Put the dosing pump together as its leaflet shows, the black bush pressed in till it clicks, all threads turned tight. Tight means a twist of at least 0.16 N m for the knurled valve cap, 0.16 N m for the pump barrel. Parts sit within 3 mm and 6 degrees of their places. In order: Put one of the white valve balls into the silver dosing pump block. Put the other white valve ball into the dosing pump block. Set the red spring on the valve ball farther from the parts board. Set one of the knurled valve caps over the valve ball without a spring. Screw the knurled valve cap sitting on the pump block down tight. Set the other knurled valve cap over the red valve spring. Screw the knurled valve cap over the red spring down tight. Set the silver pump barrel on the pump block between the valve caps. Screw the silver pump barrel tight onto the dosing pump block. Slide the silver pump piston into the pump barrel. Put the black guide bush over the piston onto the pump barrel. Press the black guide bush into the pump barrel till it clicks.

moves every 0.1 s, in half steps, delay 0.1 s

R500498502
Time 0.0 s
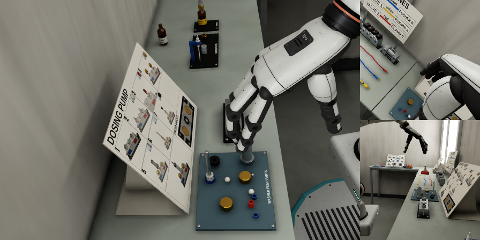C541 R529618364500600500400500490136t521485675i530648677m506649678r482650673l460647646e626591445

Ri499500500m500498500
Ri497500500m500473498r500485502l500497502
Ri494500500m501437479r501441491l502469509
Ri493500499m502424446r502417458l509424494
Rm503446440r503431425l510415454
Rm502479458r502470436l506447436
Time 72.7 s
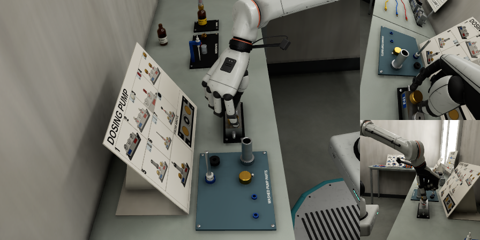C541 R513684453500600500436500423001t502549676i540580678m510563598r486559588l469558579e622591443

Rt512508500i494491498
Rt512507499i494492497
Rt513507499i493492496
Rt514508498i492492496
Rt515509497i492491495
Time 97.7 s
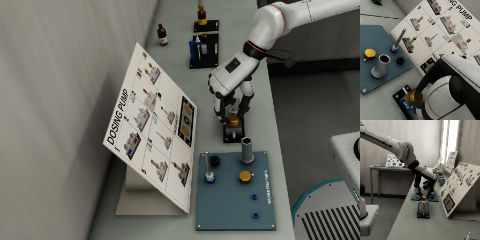C541 R513684453500600500405500469013t519542676i522588678m509564588r485561579l469560572e638592437

R502498500
hold
Rt513533488
hold
hold
hold
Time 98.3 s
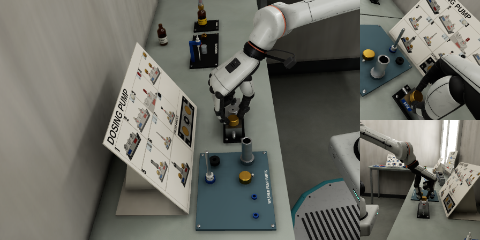C541 R513684453500600500405500470012t519542676i522588678m509564588r485561579l469560572e638592437

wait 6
Rt507519495i502483495
Rt501502500i500498500
Rt500499500i500501500
Rt501499500i500501500
Rt501499499i500501499
R500496500t501498500i500502500
R500480500t501493500i500508500m500500503r500499502l500499502
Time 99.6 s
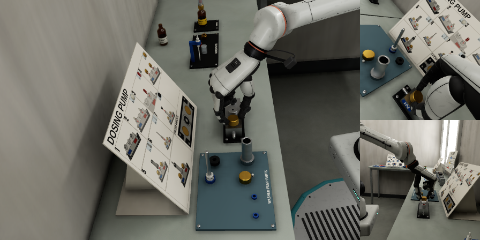C541 R513684453500600500404500470017t519539676i522591678m509564588r485561579l469560572e639592437

R502460500500502500500t502488500i500514500m500498510r500497509l501497507
R502436487504510501500t502488500i500513500m500499508r500499507l500498504
R500424471510520500500t501493500m499500509r500499504l501498507
R503428451514524497500m499500508r500500503l500500504
R501444435514524497500l500501504
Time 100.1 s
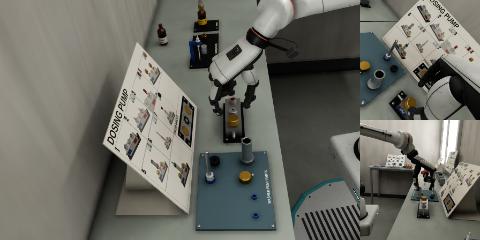C541 R514668448501600506402502483037t521526676i522606678m509562602r486558587l469556581e647594438

R499460425512522500500m500500504r500500503l501500502
R498474419512522500500r500500503l501500502
R499486414512524500500r500500503l501499501
R499496411512524500500r500500503l501499501
R498502405512526500500r500499502l501499501
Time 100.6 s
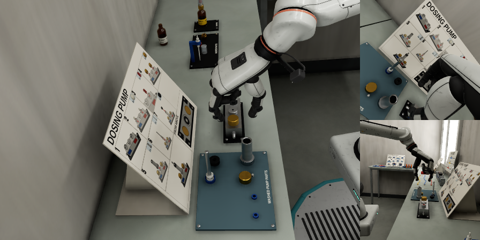C541 R514662428503598517400503503037t521526676i522607678m509562605r486558592l469556583e647594447

R499512402514526497500
R501522400514526497500
R500536408514526497500
R501546422512524498500
R504554456508518498500
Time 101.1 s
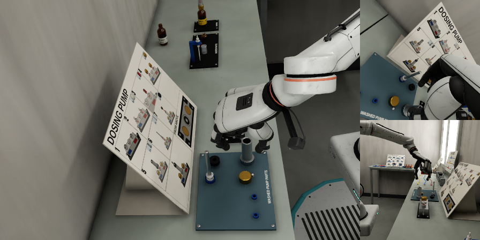C541 R514667403509595529404500527037t521526676i522607678m509562605r486557593l470556584e626591444

R506558491506512497500
R509564515
R509568523
R508554521498500500500
R507534515
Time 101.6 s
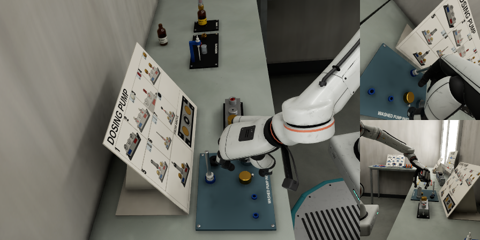C541 R516685403512594532406500535037t521526676i522607678m509562605r486557593l470556584e618591438

R504516509
hold
hold
hold
R495510505t500505500i499495500
R490524510
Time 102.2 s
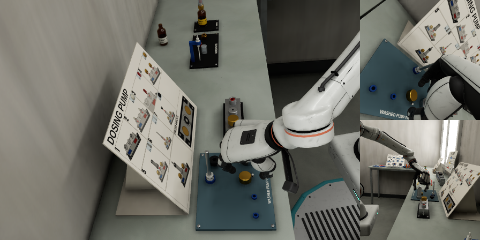C541 R516688404512594532406500535036t521527676i522606678m509562605r486557593l470556584e618591438

R492530512t500505500i500495500
R498522511t500504500i500495500
R502512508t500504500i500495500
Rt500504500i500495500
Rt500504500i500494500
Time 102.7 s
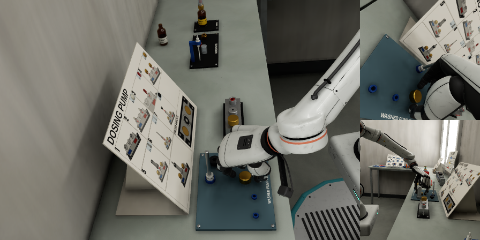C541 R515693406512594532406500535026t521533676i522599678m509562605r486557593l470556584e617592437

Rt500504500i499494500
Rt500504500i499494500
Rt500504500i500494500
Rt500504500i501493500
Rt500504500i501493500
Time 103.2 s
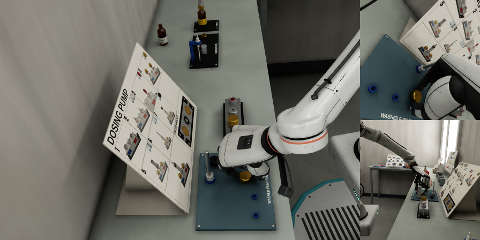C541 R515693406512594532406500535016t521539677i521591679m509562605r486557593l470556584e617592437

Rt500502499i500495498
Rt501509498i501491497m500500497r500500497l500500498
Rt501515496i502487495m500499495r500500496l501500496
Rt501517496i502487496m500500495r500500496
Ri502486496m500500495r500500496l501501496
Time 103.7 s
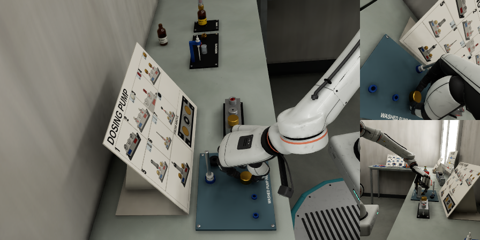C541 R515693406512594532406500535014t521540676i522588678m509562601r486557590l470556581e617592437

Rt502516496m500500496r500500496l501501496
R500496500m500500496r500501496
R500478498500496500500m500500496r500501496l500501497
R500456498500490500500m500500496r500501496l500501497
R499426506500478500500m500500496r500501496l500501497
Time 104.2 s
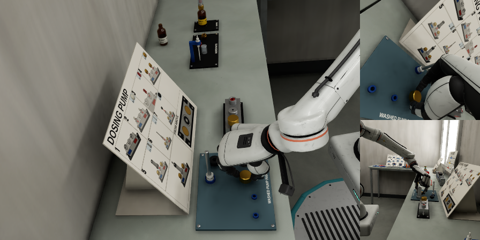C541 R515690405511594532405500533014t522540676i522588678m509563595r486558584l470557576e618592437

R500406518500470500500m500500496l500501497
R502400540500466500500m500501496r499502498
R504410560500466500500
R503426579500466500500
R504440593500464502500r500502499l500501500
